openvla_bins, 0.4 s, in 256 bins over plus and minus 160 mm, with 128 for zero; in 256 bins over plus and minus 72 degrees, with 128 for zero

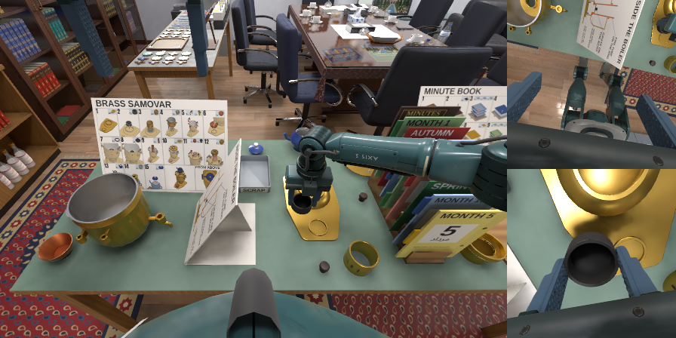R 138 91 650, 0 71 71, 100 5 -6, 56. L -123 -127 279, 0 71 70, 100 0 0, 110. Base. Head 0 45. Camera 607, 0 -71 -70

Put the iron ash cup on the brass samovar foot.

159 87 170 128 145 145 106 128 128 128 128 128 128 255 128 128 128 128 128
